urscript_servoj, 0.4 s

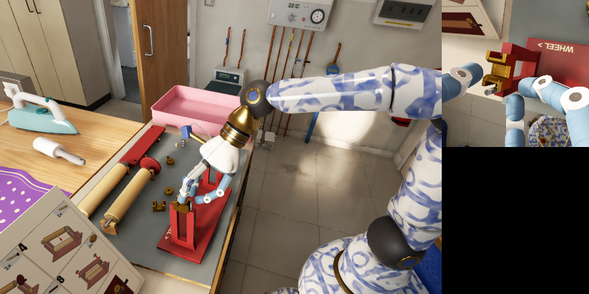R joints 2 2 -23 106 33 55 96, 517 -83 192, 48 25 -84, -58 -63 -52, 27, tips 0 -42 147, 10 6 146, -10 5 147. Torso joints 457. Base. Camera 517 308 621, -9 -80 -60, -100 6 8
servoj([0.0265, 0.0423, -0.3949, 1.8557, 0.5698, 0.9523, 1.6834])
rq_move(207)
set_thumb([0.000, -0.042, 0.147])
set_index([0.010, 0.006, 0.146])
set_middle([-0.010, 0.005, 0.147])
set_torso([0.457])
set_base([0.000, 0.000, 0.0000])

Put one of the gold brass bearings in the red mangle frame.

servoj([0.0789, 0.1476, -0.4281, 1.7440, 0.6518, 1.1716, 1.7796])
rq_move(206)
set_middle([-0.009, 0.005, 0.147])
